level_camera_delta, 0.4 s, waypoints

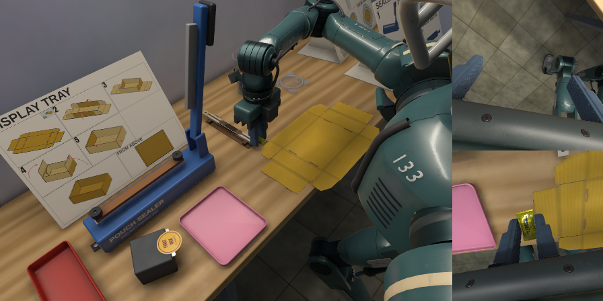R 32 494 528, -1 100 -1, 67 1 74, 19. L -115 461 -18, 0 100 0, 31 0 95, 110. Base. Camera 630, -7 71 70, 100 9 0

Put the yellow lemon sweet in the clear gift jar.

R553475577500513500490 L500500500500500500500
